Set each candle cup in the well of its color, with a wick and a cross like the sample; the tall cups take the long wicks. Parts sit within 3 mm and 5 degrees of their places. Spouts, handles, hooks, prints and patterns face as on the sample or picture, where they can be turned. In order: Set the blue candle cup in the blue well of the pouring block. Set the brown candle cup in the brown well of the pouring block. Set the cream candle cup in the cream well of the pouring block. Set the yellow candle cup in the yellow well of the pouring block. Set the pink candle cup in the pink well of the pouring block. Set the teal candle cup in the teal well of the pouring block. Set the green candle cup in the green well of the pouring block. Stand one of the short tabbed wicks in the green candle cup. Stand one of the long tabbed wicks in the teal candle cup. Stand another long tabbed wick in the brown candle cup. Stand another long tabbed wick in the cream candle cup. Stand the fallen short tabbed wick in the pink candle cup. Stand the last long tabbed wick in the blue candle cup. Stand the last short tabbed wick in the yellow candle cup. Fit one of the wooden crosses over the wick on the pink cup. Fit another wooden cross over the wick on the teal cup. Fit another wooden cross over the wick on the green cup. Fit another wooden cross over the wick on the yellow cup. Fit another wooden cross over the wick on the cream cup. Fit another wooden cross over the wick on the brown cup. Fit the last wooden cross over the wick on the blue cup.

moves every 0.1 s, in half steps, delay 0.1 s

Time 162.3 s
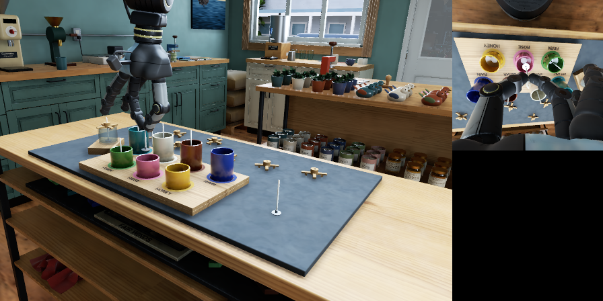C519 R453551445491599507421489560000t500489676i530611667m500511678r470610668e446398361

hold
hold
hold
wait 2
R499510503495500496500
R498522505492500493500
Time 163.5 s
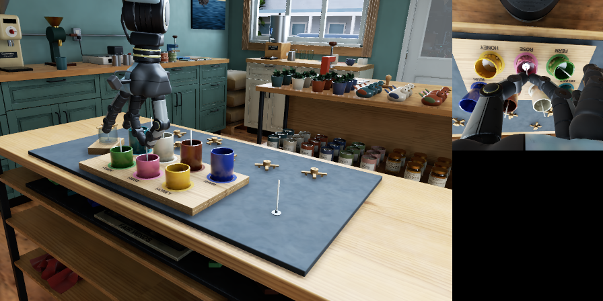C519 R454561445494600502421494561000t500489676i530611667m500511678r470610668e451402372

R499518498
R500510500
hold
hold
hold
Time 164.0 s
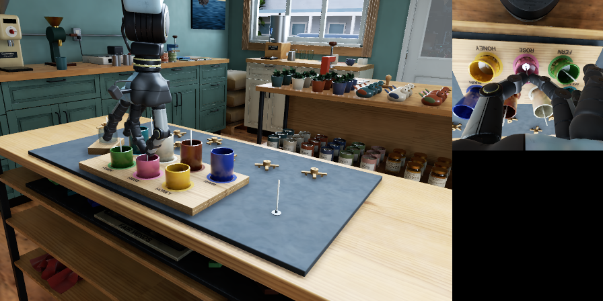C519 R453566445495600502421495561000t500489676i530611667m500511678r470610668e453404374

Rt500503499m500496499
R500502500t500501500m500499500
Rt500499500m500501500
hold
R500498500t500499500
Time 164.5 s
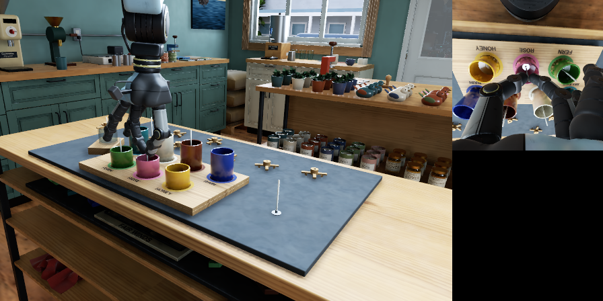C519 R454566445495600502421495561001t500488676i530611667m500513679r470610668e453404375

R500496500t500499500m500501500
R500488500t500496500m500503500
R498474501t500492500i500504497m500507500r500505497
R498450504t500489500i500509494m500509500r500509493
R498432513t500490500i500511492m500509500r500511492
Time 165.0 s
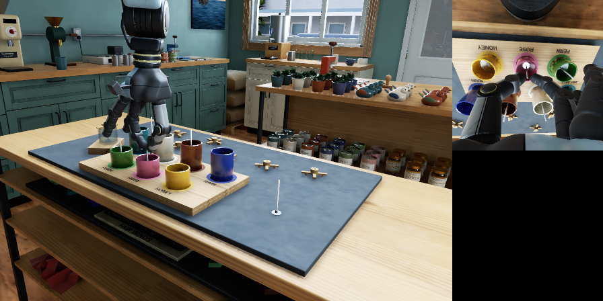C519 R453562446495600502421495561011t500483676i530613666m500517678r470613666e451403373

R496430541503500501500i500508493m500505500r500509493
R489444570i500504496r500506495
R487466595502500503500i500505496r500503497
R485486607i500503497r500502498e527528556
R485500612i500503497e532538569
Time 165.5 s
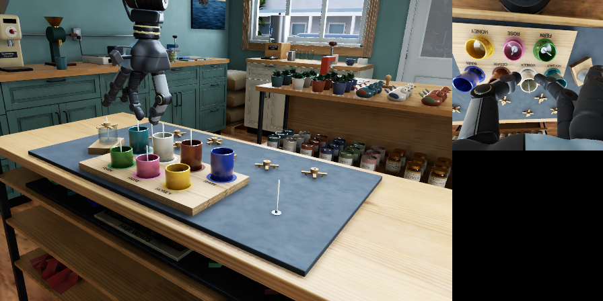C519 R451548461494600504421493561025t500475676i530620661m500523678r470623658e447399373

R484506610503500501500i500505496e528538574
R482506611i500503497
R484506610505500502500
R486508605i500505496
R486508597i500505496
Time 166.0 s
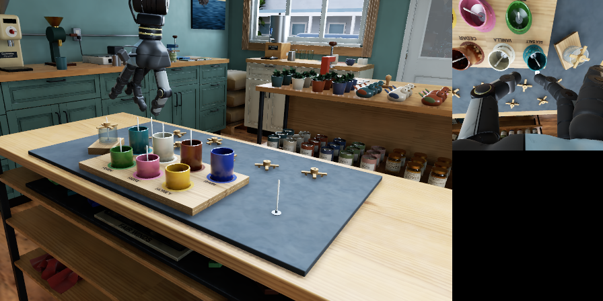C519 R447550489492600505421491561026t500475676i530618663m500523678r470624657e454409392

R488512580503500501500i500508493
R491516560i500504496
R495518535
R497516515
R500510504
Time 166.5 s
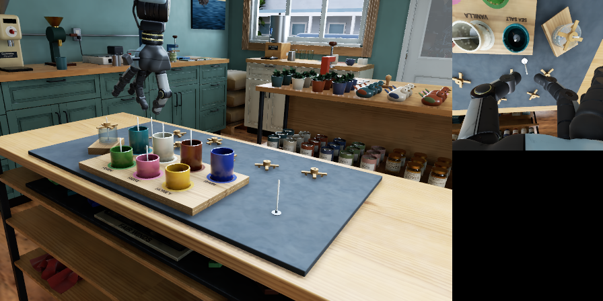C519 R445553505491599506421490561026t500475676i530624657m500523678r470624657e456418406

R503504501
hold
hold
hold
R499510503t500505500m500496500
R500522504t500507500m500494500
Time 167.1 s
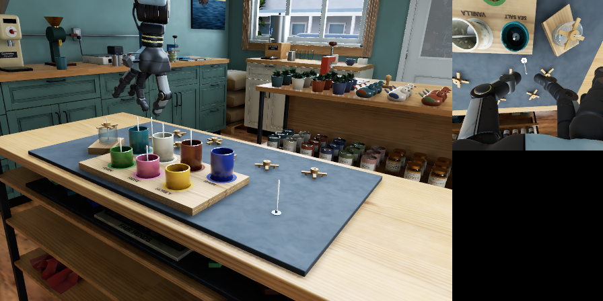C519 R445554506492599506421490561026t500475676i530625657m500523678r470624657e456419407

R500534504
R499536503t500507500m500494500
R500530500502500499500t500507500m500494500
R500522500t500506500m500494500
R500512500t500507499m500494499
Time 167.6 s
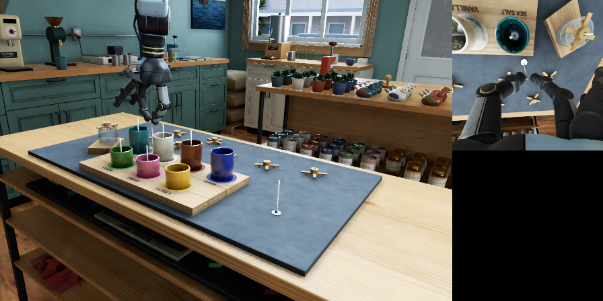C519 R445562507492599507421489561007t500484677i530625657m500515679r470624657e457422410

Rt500506499m500494499
Rt500502500m500497500
Rt500503499i500497503m500495498r500498502
Ri500494505r500496504
Rt500504498i500493506m500494497r500494505
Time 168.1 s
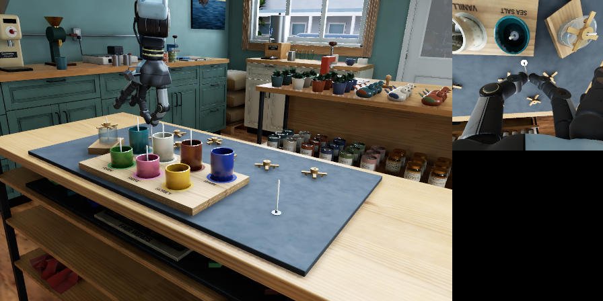C519 R445563507492599507421489560000t500488676i530624658m500511678r470623658e458423411

Ri500492506r500492506
Ri500492506r500492506
R500498500
R500488500i500495503r500495504
R502474499
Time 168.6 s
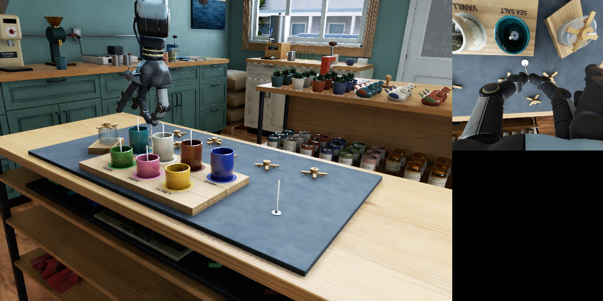C519 R445563507492599507421489560000t500489676i530613666m500511678r470614666e458423411

R507452492
R515432482500496500500
R530424464500490500500
R545428445498482501500
R558440433499478503500e520480413
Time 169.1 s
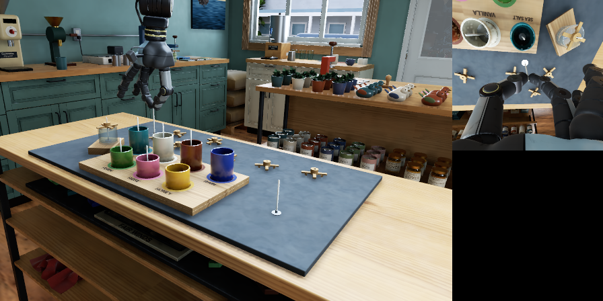C519 R449548502492599507418490557000t500489676i530610667m500511678r470611668e456416402

R563450425499478503500e523486411
R566460421498478501500e521488415
R568464420498478501500
R568466420498478501500
R568466420498478501500
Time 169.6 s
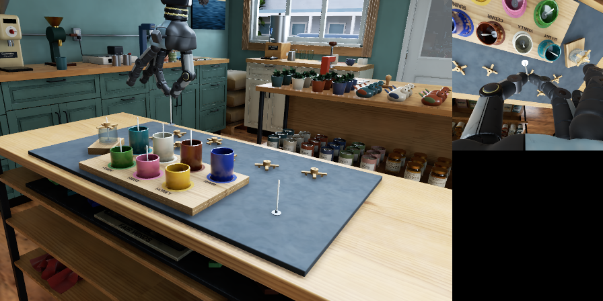C519 R466536482490599505409489539000t500489676i530610667m500511678r470611668e460411380

R566464421498476501500
R566464421498478501500
R568466420497478499500
R568468420499478498500
R568480420500478500500e509510431
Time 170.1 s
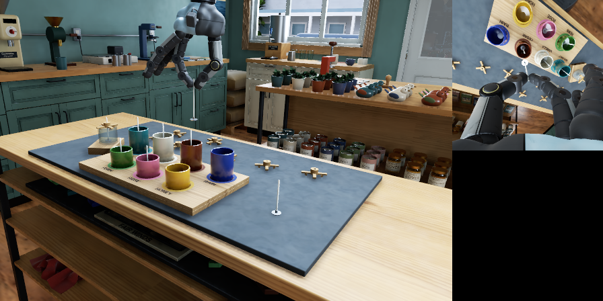C519 R483527461489599503403489520000t500489676i530610667m500511678r470611668e461409361

R568496420498478501500
R559524430498480501500
R547546446498482501500
R529560465497486499500
R515558482499492498500
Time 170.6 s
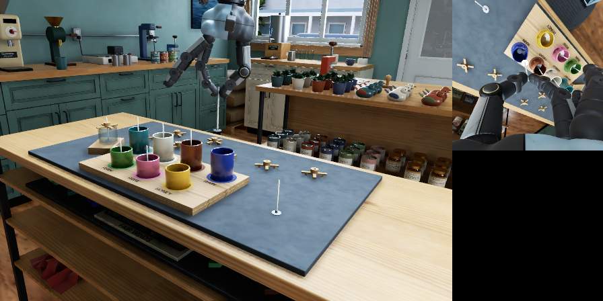C519 R497531444488599501401488502000t500489676i530610667m500511678r470611668e465414346

R502542496
R499526498
hold
R500504500
hold
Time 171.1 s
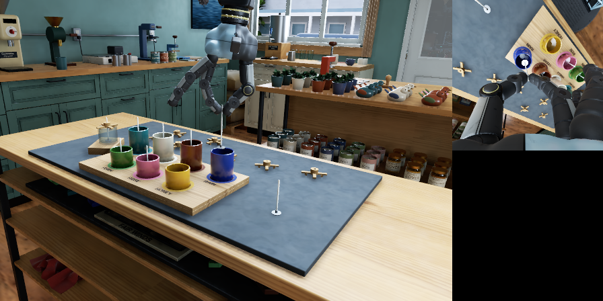C519 R498540442489599500401489500000t500489676i530610667m500511678r470611668e469418346

hold
hold
R502510499
R505522497
R506540499
R502550499
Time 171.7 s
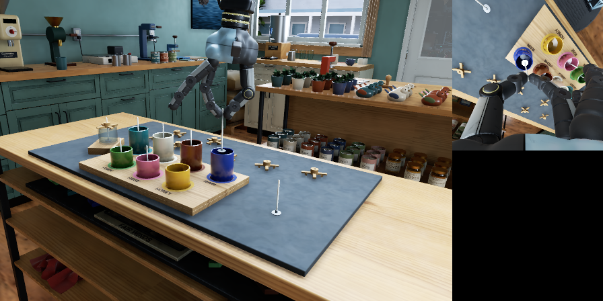C519 R499543442489599500401489500000t500489676i530610667m500511678r470611668e470419347

R498556501
R500554500
R500544500
R500534500
R498522501e512516500
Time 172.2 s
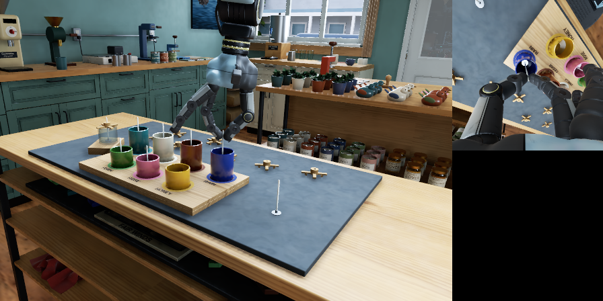C519 R499556442489599500401489500000t500489676i530610667m500511678r470611668e475425349

R500516500
hold
hold
hold
hold
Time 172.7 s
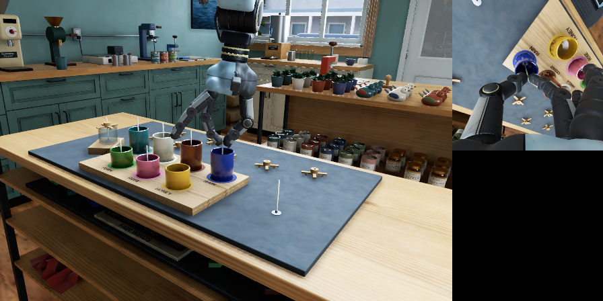C519 R499558442489599500401489500000t500489676i530610667m500511678r470611668e477427350

R500502500t500503499m500496499
Rt500501500m500499500
Rt500499500m500501500
hold
Rt500499500
R500498500t500499500m500501500
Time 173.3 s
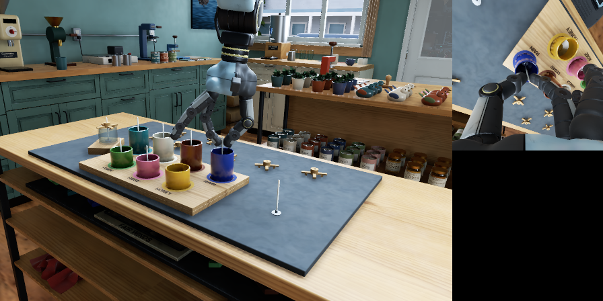C519 R499559442489599500401489500002t500487676i530610667m500512678r470611668e477428350

R500488500t500496500m500503500
R500476500t500492500i500505497m500507500r500504497
R502462496t500490500i500509494m500509500r500509493
R507454489t500490500i500510493m500509500r500511492
R522464469i500509493r500509493
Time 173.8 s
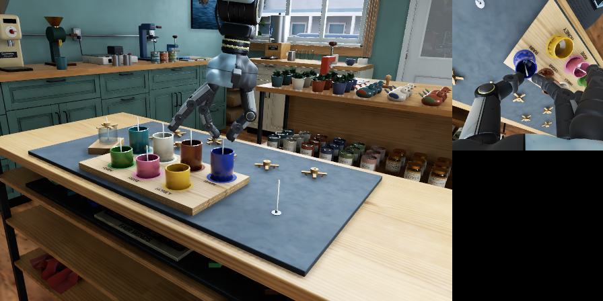C519 R500553442489599500401489500017t500480676i530616663m500520678r470616664e475425349

R539484448m500503500r500505495
R556506432i500504497r500502498
R561518422r500504496
R562524419r500505496
R561526417
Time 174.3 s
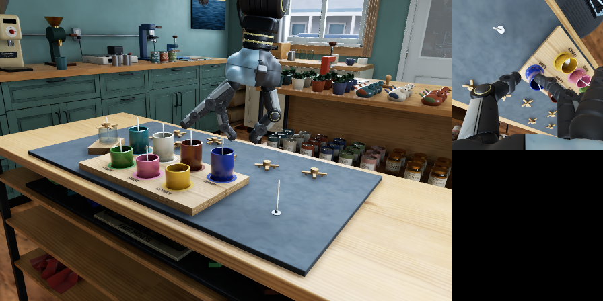C519 R511552427489599500401489500026t500475676i530625657m500524678r470621660e473425339

R560524423e508528449
R554524428r500501499e509528456
R545526442
R534526458
R518524476
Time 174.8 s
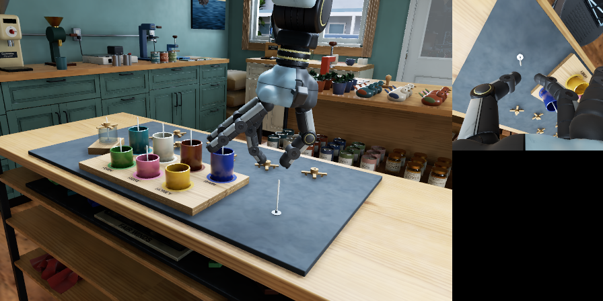C519 R525558409489599500401489500026t500474676i530625657m500524678r470625657e475431327

R509518488
hold
hold
hold
hold
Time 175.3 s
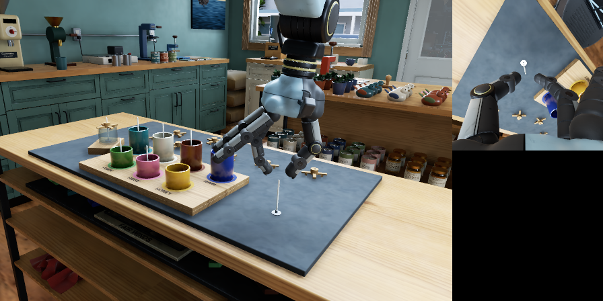C519 R527562406489599500401489500026t500474676i530625657m500524678r470625657e476434325

hold
R501510502t500505500m500496500
R499522503t500506500m500494500
R499534503t500506500
R500536500t500506500m500494500
R502530499t500506500m500494500
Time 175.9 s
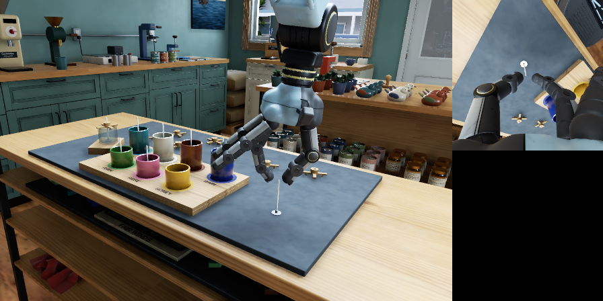C519 R527567407489599500401489500016t500480676i530625657m500518678r470625657e478436326

R501520502t500506500m500494500
Rt500506500m500494500
Rt500506500m500494500
R499500498t500506500m500494500
Rt500503498i500499501m500495497r500498502
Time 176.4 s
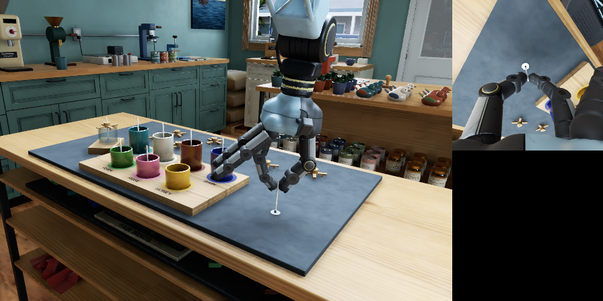C519 R527570407489599500401489500000t500487677i530625657m500511679r470625657e480438327

Rt500503498i500496503m500495497r500495504
Ri500495505r500494505
Ri500495504r500495504
Ri500493505r500493505
R500498500
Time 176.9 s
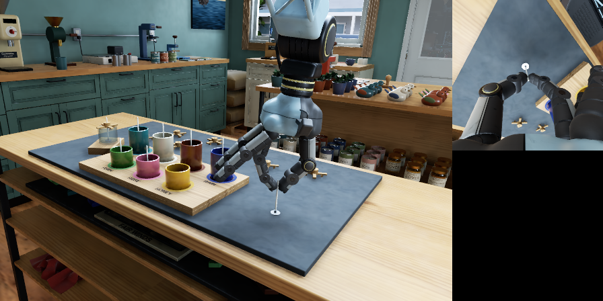C519 R527570406489599500401489500000t500488676i530619662m500510678r470619662e480438327

R500486500i500494505r500494504
R497472502
R476456511i500496503r500497502
R450446521i500501499
R424448532
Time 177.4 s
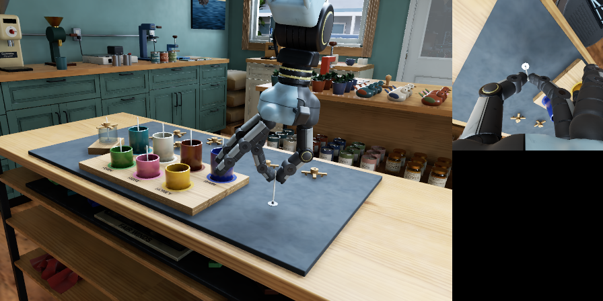C519 R524564408489599500401489500000t500488676i530611668m500510678r470611667e477435327

R407458539i500501499
R398466544e469454518
R397468545i500497502
R396466543
R396468543
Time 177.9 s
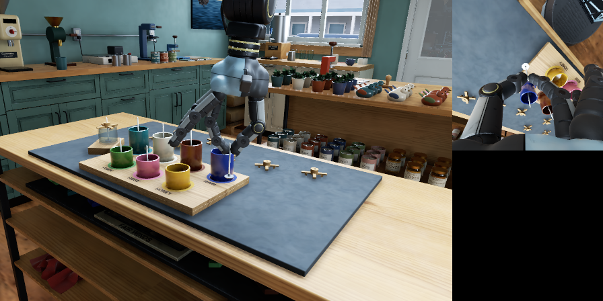C519 R500554418490600500400490500000t500488676i530612667m500510678r470611667e468421331

R398470544
R404478541
R422494533
R441512526
R468520516e512508514
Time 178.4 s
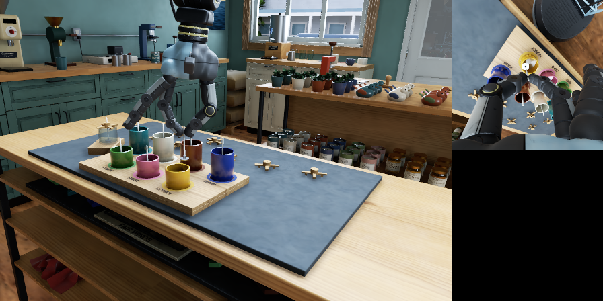C519 R477549428490600500400490500000t500488676i530611668m500510678r470611667e460410339

R486520508
R496512500
hold
hold
hold
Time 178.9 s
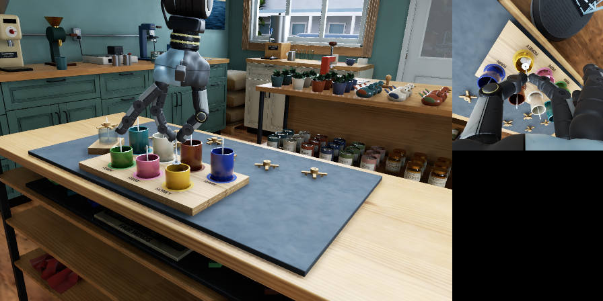C519 R473552430489599500401489500000t500488676i530611668m500510678r470611667e462411342

hold
R503512501
R503524501
R503540501
R501546502
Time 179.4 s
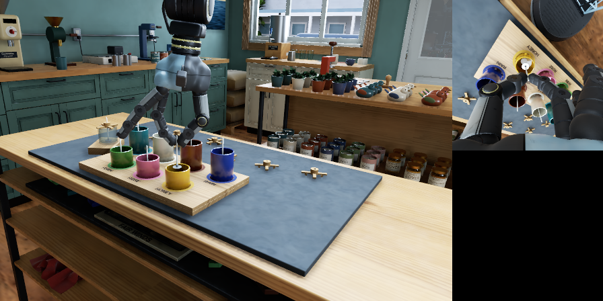C519 R474556430489599500401489500000t500488676i530611668m500510678r470611667e463413342

R500544500
R500536500
R499524498
R500516500
R500508500
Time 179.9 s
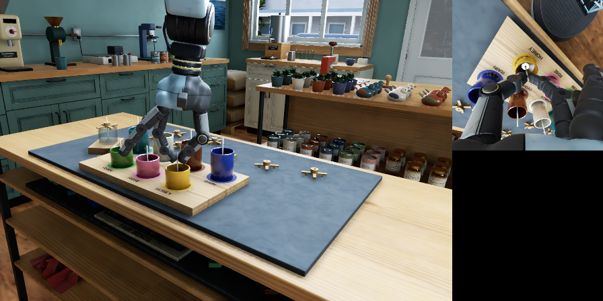C519 R474565430489599500401489500000t500488676i530611668m500510678r470611667e468417346

hold
hold
R498500501t500502499m500497499
R500502500t500501500m500499500
R500502500t500499500m500501500
hold
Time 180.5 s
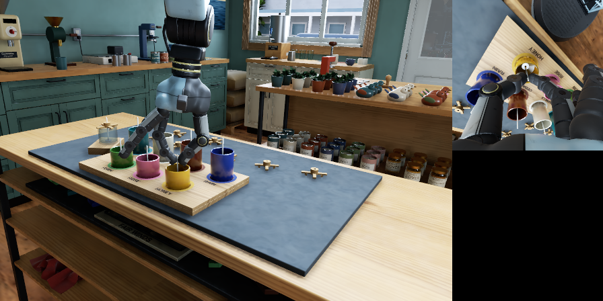C519 R474566430489599500401489500000t500488676i530611668m500511678r470611667e469418347

Rt500499500m500501500
R500498500t500499500
R500486500t500497500m500503500
R500472500t500493500i500504497m500506500r500504497
R502446503500502500500t500490500i500509493m500509500r500509494
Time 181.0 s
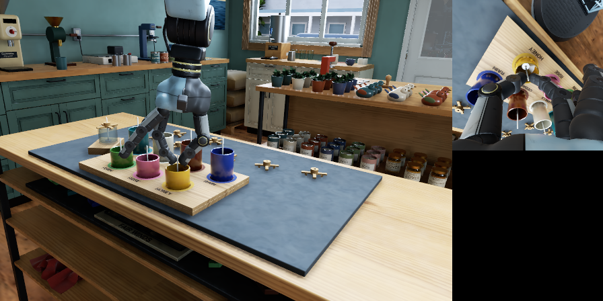C519 R474565430489599500401489500003t500486676i530611668m500513679r470611667e468418346

R507426512499504498500t500488500i500511492m500511500r500511492
R519422538499506498500t500488500i500509493m500512500r500509493
R534434564501506497500t500489500i500505495m500511500e496494521
R548462585501506497500i500503498r500503497e522518543
R552486597499506498500
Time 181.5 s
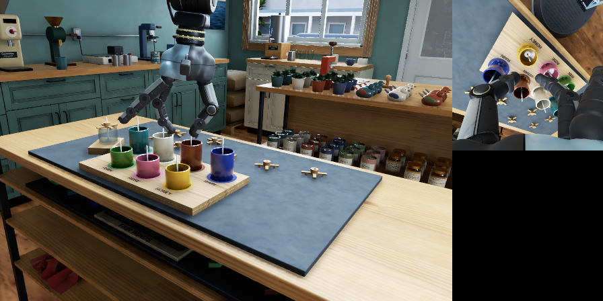C519 R478549437491600500400491503033t500471676i530622659m500528679r470623659e462411346

R554506603499506498500
R555516605501506497500r500501499
R554524600502508495500
R553530599502508495500
R551542595500506496500
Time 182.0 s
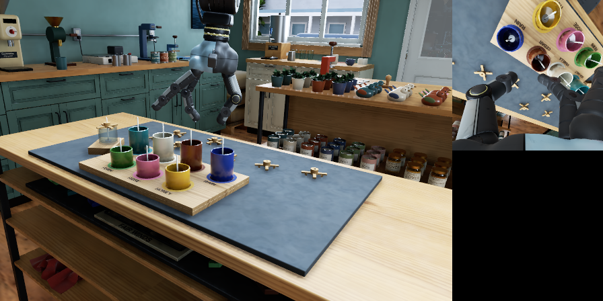C519 R491549462492600501401492509041t500467676i530624657m500531679r470624657e473422365

R547556588500506496500
R540572574502506495500
R530580557502506495500
R520576535502504495500e521554541
R511566519502504495500
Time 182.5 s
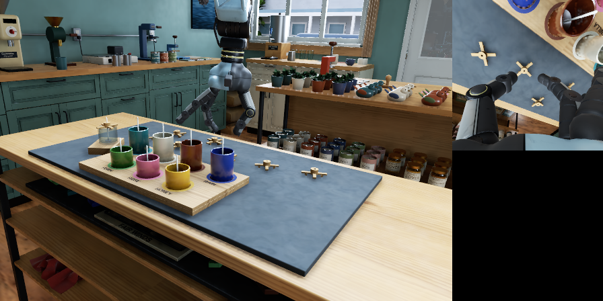C519 R502564482494600500401494515041t500467676i530624657m500531679r470624657e481438384

R506548506
R500530500
hold
R499504498
R500500500
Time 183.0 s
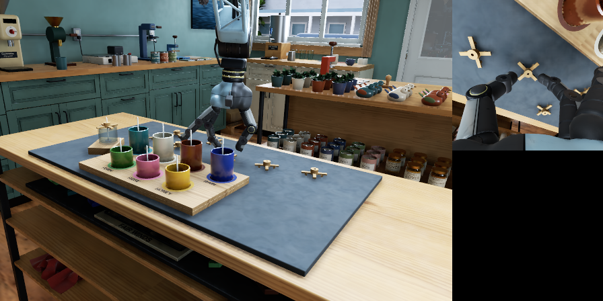C519 R504575484496600501401496517041t500467676i530624657m500531679r470624657e483445389

hold
hold
R498508501t500505500m500495500
R498516504t500508500m500492500
R498526504t500511500m500489500
R499528503t500512499m500488499
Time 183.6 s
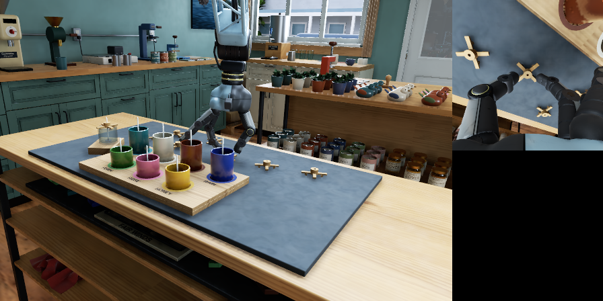C519 R504578485496600501401496517031t500472676i530624657m500526679r470624657e483446389

R498524501t500502499m500497499
R498514501t500505499i500497503m500493498r500497503
R498508501t500506498i500493506m500491497r500493506
Ri500493506r500493506
Ri500492506r500492506
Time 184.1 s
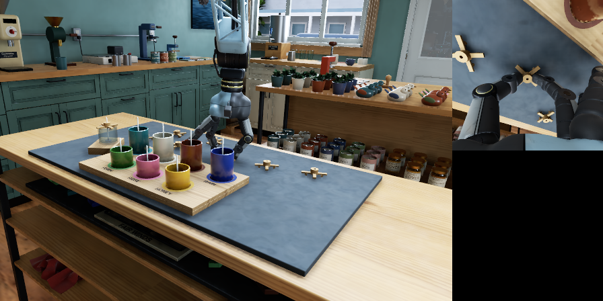C519 R503582485497600501401497517016t500479676i530620661m500518678r470620661e484449391

Ri500492506r500492506
Ri500492506r500492506
Ri500492505r500492505
R500498500i500492505r500492505
R500488500i500492505r500492505
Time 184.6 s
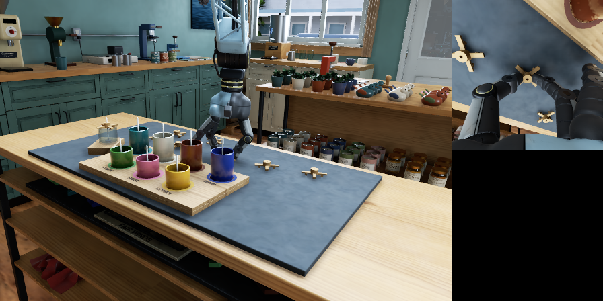C519 R503582485497600501401497517016t500479676i530608669m500518678r470608669e484449391

R499474498i500492505r500492505
R499446498500496500500r500492504
R495420496500492500500
R491400492500490500500
R479394484499490503500r500497501
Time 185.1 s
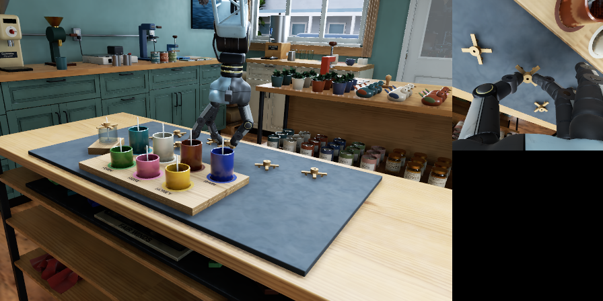C519 R503569485497600501401497513016t500479676i530600675m500518678r470597675e482443388

R465398474499490503500
R451410461498488501500
R433432446500488500500
R421456437498488501500e465440442
R412482430499490503500
